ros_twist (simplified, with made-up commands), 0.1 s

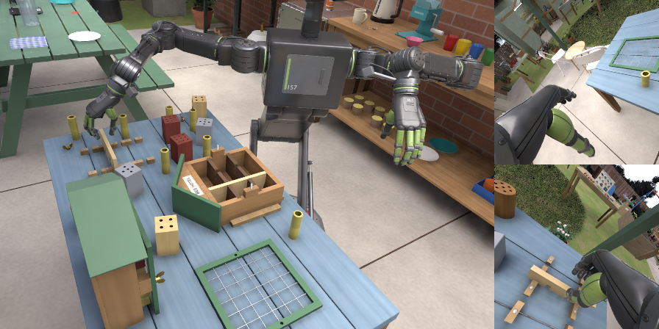R 268 -671 114, 1 0 -100, 48 -88 0, 29, tips 15 25 125, 21 69 126, 4 69 125, -13 69 122, -19 34 60. L 500 161 267, 0 0 -100, -100 0 0, 96, tips 15 12 123, 21 -106 124, 4 -106 125, -13 -107 122, -28 -104 102. Base. Camera 1280 -285 771, -80 7 -60, 3 100 8

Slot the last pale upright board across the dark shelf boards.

right_twist: {linear: {x: -0.014, y: 0.016, z: -0.130}, angular: {x: 0.00, y: 0.00, z: 0.00}}
right_gripper: {position: 0.029}
right_thumb: {thumb_x: 0.000, thumb_y: 0.000, thumb_z: 0.000}
right_index: {index_x: 0.000, index_y: 0.000, index_z: 0.000}
right_middle: {middle_x: 0.000, middle_y: 0.000, middle_z: 0.000}
right_ring: {ring_x: 0.000, ring_y: 0.000, ring_z: 0.000}
right_little: {little_x: 0.000, little_y: 0.000, little_z: 0.000}
left_twist: {linear: {x: 0.000, y: 0.000, z: 0.000}, angular: {x: 0.00, y: 0.00, z: 0.00}}
left_gripper: {position: 0.096}
left_thumb: {thumb_x: 0.000, thumb_y: 0.000, thumb_z: 0.000}
left_index: {index_x: 0.000, index_y: 0.000, index_z: 0.000}
left_middle: {middle_x: 0.000, middle_y: 0.000, middle_z: 0.000}
left_ring: {ring_x: 0.000, ring_y: 0.000, ring_z: 0.000}
left_little: {little_x: 0.000, little_y: 0.000, little_z: 0.000}
cmd_vel: {linear: {x: 0.000, y: 0.000}, angular: {z: 0.00}}
